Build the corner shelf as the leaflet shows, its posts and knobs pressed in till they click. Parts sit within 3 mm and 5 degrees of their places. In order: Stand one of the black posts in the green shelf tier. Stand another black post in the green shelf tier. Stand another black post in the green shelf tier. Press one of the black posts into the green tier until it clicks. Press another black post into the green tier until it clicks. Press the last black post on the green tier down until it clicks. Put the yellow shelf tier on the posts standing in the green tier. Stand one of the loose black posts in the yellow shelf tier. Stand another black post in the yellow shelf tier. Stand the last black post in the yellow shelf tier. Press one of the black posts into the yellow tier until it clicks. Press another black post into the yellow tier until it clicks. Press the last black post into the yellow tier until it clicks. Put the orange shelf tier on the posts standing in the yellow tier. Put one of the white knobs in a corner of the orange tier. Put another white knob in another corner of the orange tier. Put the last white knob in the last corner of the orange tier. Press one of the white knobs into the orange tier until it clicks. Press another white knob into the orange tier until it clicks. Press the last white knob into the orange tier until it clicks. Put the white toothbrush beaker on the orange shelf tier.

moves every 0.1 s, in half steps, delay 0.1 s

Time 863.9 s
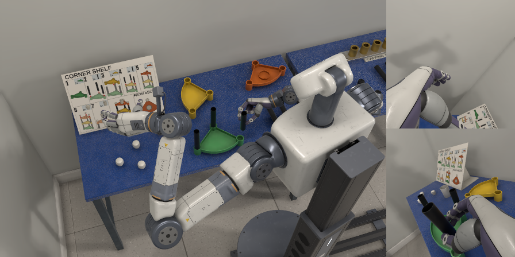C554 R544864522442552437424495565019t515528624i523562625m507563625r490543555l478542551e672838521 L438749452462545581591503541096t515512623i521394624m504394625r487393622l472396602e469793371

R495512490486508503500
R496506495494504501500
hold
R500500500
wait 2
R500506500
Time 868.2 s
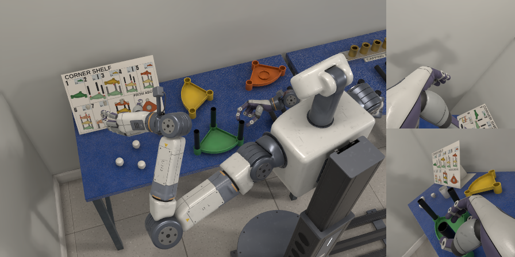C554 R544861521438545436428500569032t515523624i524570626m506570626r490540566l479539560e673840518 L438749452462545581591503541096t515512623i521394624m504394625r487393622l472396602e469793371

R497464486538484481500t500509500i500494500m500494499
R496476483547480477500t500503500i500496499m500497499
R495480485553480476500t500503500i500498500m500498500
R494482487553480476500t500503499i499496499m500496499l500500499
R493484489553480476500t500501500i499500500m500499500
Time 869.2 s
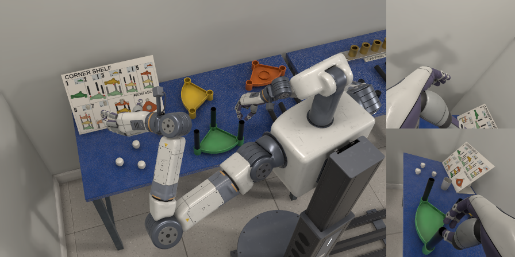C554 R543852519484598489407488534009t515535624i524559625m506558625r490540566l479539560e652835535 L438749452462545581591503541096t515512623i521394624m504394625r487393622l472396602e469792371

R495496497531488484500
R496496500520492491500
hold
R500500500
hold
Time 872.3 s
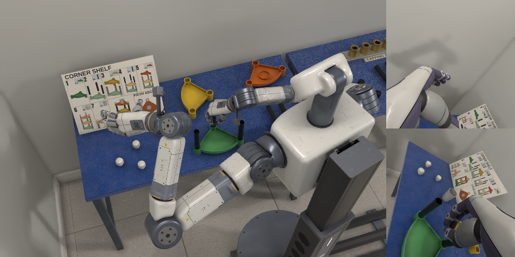C554 R510852511494600508403492524002t516540623i523556624m506557624r490540566l479539559e612834534 L438749452462545581591503541096t515512623i521394624m504394625r487393622l472396602e469792371

R413500481e424480474
R444502488e453476492
R474502496e480482502
R493500500
hold
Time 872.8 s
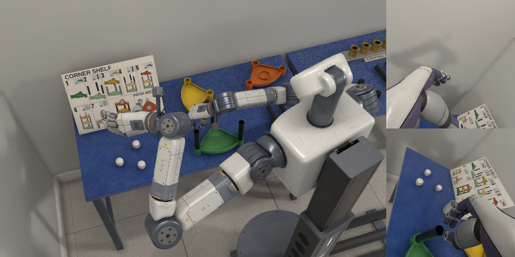C554 R494852508494599508403492524009t515535624i524559625m506559625r490540567l479539560e595828529 L438749452462545581591503541096t515512623i521394624m504394625r487393622l472396602e469792371

hold
R500510500
R500520500
R500530500
R501534503
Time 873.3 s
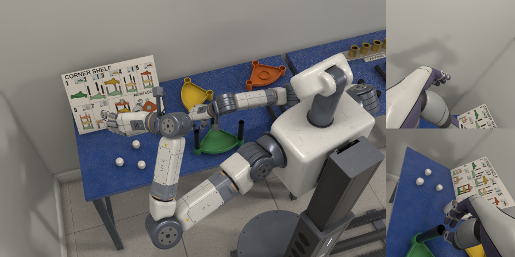C554 R494855508494599508403492524009t515535624i524559625m506559625r490540567l479539560e595829529 L438749452462545581591503541096t515512623i521394624m504394625r487393622l472396602e469792371

R503538502
R503534502
R505532503
R506536506i500501501
R506536506t501501500i500502501
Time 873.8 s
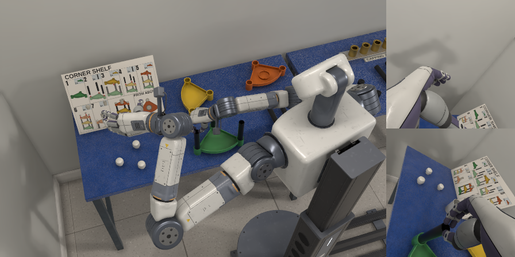C554 R494859508491599508403489524009t515535624i524558624m506559625r490540567l479539560e597832527 L439748451462544581591503541096t515512623i521394624m504394625r487393622l472396602e469792371

Rt501507498i500499500m500497499r500500498l500500499
Rt502513496i499497499m500494498r500500497l500500497
Rt502517494i499494498m499492497r500500497l501500497
R504532505r500500498
R501512503t502510497i500496500m500500499l501500500
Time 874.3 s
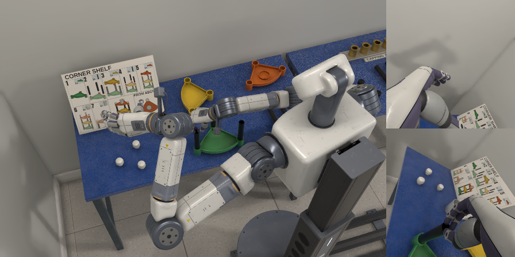C554 R494859508490599508403489524002t514538623i523559624m506552623r490540564l479539557e598832527 L439749451462544581591503541096t515512623i521394624m504394625r487393622l472396602e469793371

R497492501t501500500i500500501m501507502r500500502l500500502
R497480501t500492501i500503501m501511503
R502472504t500494502i500500501m500505503
R516470519t500497501r500500501l500500501
R529470544
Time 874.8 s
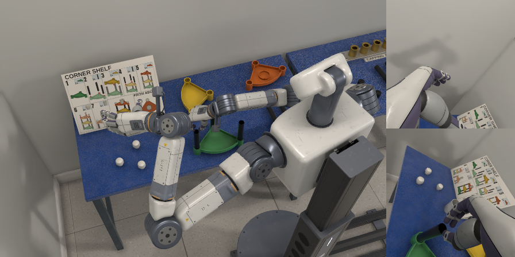C554 R494855508493599508403492524011t515534624i523560626m506560625r490540565l479539559e596830528 L438749452462545581591503541096t515512623i521394624m504394625r487393622l472396602e469792371

R545482575e551486546
R558496593e573488550
R562500597
R558500588
R545500568
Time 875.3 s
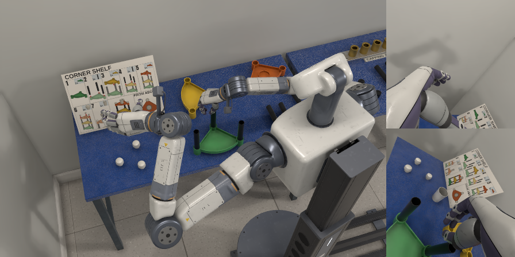C554 R507852529493599508403492524009t515535624i523559626m506559626r490540566l479539559e610827538 L438749452462545581591503541096t515512623i521394624m504394625r487393622l472396602e469792371

R528500546
R512502522
hold
R500500500
hold
R500500500
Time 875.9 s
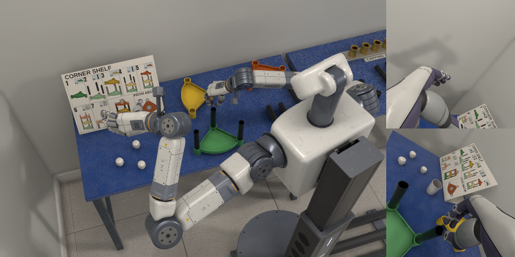C554 R513852537494599508403492524009t515535624i523559626m506559626r490540566l479539559e619826542 L438749452462545581591503541096t515512623i521394624m504394625r487393622l472396602e469792371

R500510500
R500520500
R500528500
R502534501
R503538502
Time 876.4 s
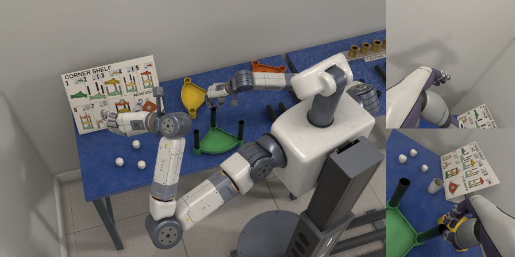C554 R513856537494599508403492524009t515535624i523559626m506559626r490540566l479539559e619828541 L438749452462545581591503541096t515512623i521394624m504394625r487393622l472396602e469792371

R503534502
R505534503
R507538504i501502500
hold
hold
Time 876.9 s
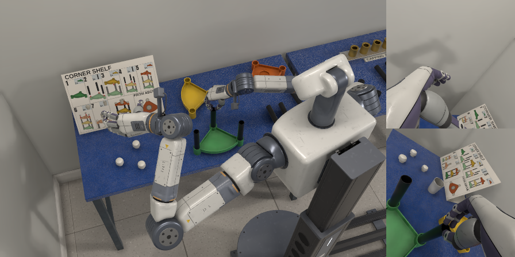C554 R513859538491599509403489524009t515535624i523558625m506559625r490540566l479539559e621830540 L439749451462544581591503541096t515512623i521394624m504394625r487393622l472396602e469793371

Ri501502501
Ri501503501
R505530503t500492501i501510502m501507500
R504512500t500487501i501516502m501512500
R501492498t500486500i501517501m501513500
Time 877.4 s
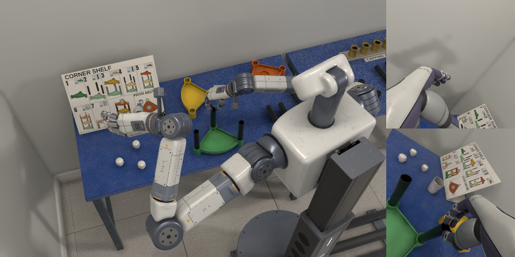C554 R513859538491599509403489524015t515531625i524559624m506563625r490540566l479539559e621830540 L439749451462544581591503541096t515512623i521394624m504394625r487393622l472396602e469793371

R496480500t500494499i500516501m500506500
R495472504501498498500t500498500i500506500m499502500
R500468519503496499500t500492500i499506500m499508500
R503466540506494499500i500503500
R501476571510490499500e509464527
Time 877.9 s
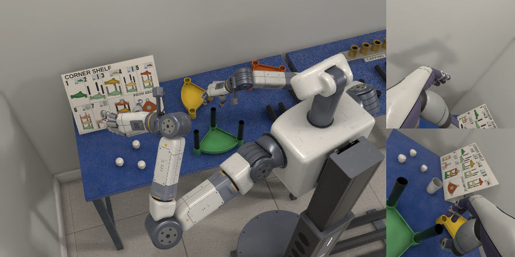C554 R513853540493599509403491522045t515518625i524579626m506576625r490540566l479539559e620827542 L438749451462544581591503541096t515512623i521394624m504394625r487393622l472396602e469792371

R500492594512486500500e514464527
R501512604514482500500e514470523
R500530602514482500500
R497550599516482501500
R494564597516482501500
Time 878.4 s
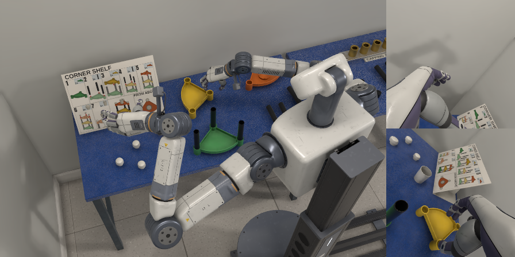C554 R513855565492598520401491507051t515514624i524579626m506580625r490540566l479539559e622819548 L438749452462545581591503541096t515512623i521394624m504394625r487393622l472396602e469792371

R491578591517480499500
R489584578516480501500
R490580557513484501500
R493568538512490500500
R496550518507494500500
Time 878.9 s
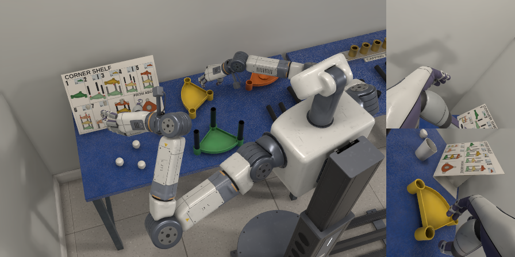C554 R510875586488594531401491490051t515514624i524579626m506580625r490540566l479539559e616820546 L438749452462545581591503541096t515512623i521394624m504394625r487393622l472396602e469792371

R497532508
R497514501502498501500
R500506500
hold
hold
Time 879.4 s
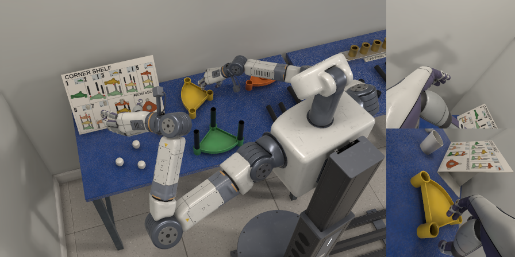C554 R510881588487594533401491488051t515514624i524579626m506580625r490540566l479539559e612822543 L438749452462545581591503541096t515512623i521394624m504394625r487393622l472396602e469792371

R498514499
R498528499
R499544497
R500550500t500506500i500495500m500495500
R500542500
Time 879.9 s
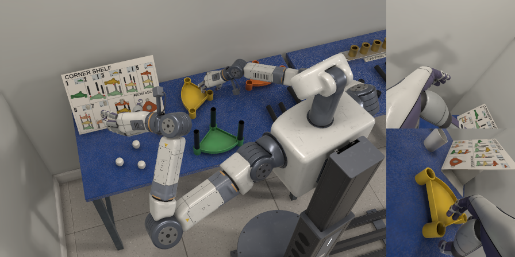C554 R510887587487594533401491488050t515514624i524579626m506580625r490540566l479539559e610823542 L438749452462545581591503541096t515512623i521394624m504394625r487393622l472396602e469792371

R500526500t500506500i500495500m500495500
R500512500t500504500i500494500m500495500
Rt500504500i500494500m500495500
Rt500504500i500494500m500495500
Rt500504500i500494500m500495500
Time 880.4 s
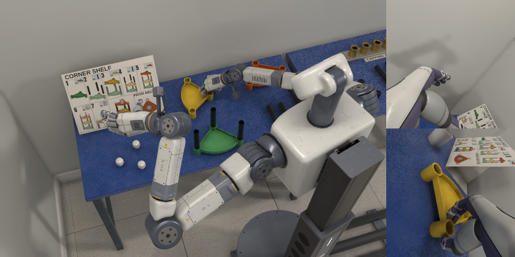C554 R510892587487594533401491488033t515523624i524570626m506571625r490540566l479539559e608825539 L438749452462545581591503541096t515512623i521394624m504394625r487393622l472396602e469792371

Rt500504500i500499500m500495500
Rt500505499i499497499m500498499
Rt501516496i499492498m500494498r500500498l500500498
R500498500t502521494i499489497m500492497r500500497
R500490500l501500497
R500478500t502520495i498488497m500490497r500500497
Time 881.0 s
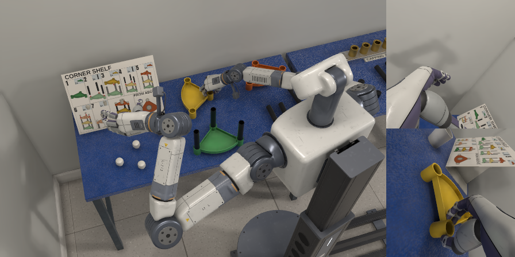C554 R510892587487594533401491488027t515526624i524567626m506568625r490540564l479539558e608825539 L438749452462545581591503541096t515512623i521394624m504394625r487393622l472396602e469793371

R504458505500496500500r500500497l501501498
R510440511500488500500m500489496r500500497l500500498
R519418519500472500500t503521494i498487497r500500497l500500498
R527402524500458500500t504524492i498486496m499488495l500500498
R531392519499448502500t504527491i497485495m499486494r500501497l500501498e516448536
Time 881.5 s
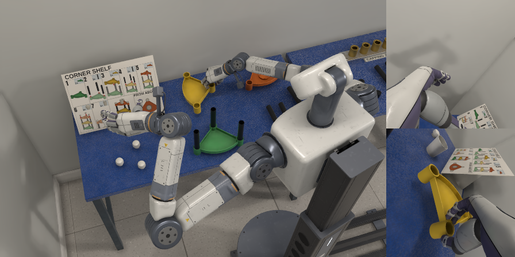C554 R512877590484594531404492474027t514525624i525567626m507568625r491540559l479540554e612821544 L438749452462545581591503541096t515512623i521394624m504394625r487393622l472396602e469793371

R532392508499442502500t504528490i497484495l500501498
R529400492499440502500
R522410472497440501500r499501499l500501499
R517422450498440499500
R513428433500438500500
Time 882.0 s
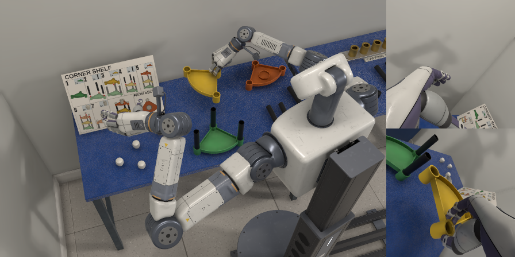C554 R519852588470593519429491430026t514526624i524567626m506568625r490541557l478541552e614809551 L438749452462545581591503541096t515512623i521394624m504394625r487393622l472396602e469793371

R507442420500440500500r500502499
R499456410498440499500
R491470398498440499500e467486496
R484482386498438499500e461492490
R479500383498438499500e451500481
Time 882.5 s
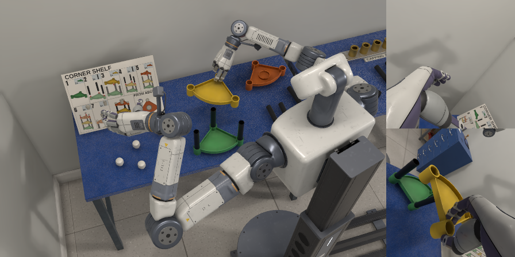C554 R519840565464593501475492403026t514526624i524567626m506568625r490543556l478542551e610804551 L438749452462545581591503541096t515512623i521394624m504394625r487393622l472396602e469792371

R475514385498442499500
R475526404498452499500
R478532430498464499500
R486530458498478499500
R492522479498488499500
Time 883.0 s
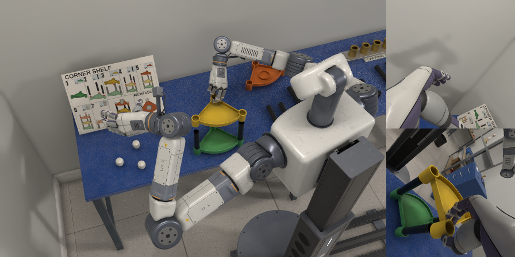C554 R514845540468594486518492402026t514526624i524567626m506568625r490543556l478542551e597806545 L438749452462545581591503541096t515512623i521394624m504394625r487393622l472396602e469792371

hold
R499502497
hold
hold
R499504502498500499500
R497508501498500496500t505527491
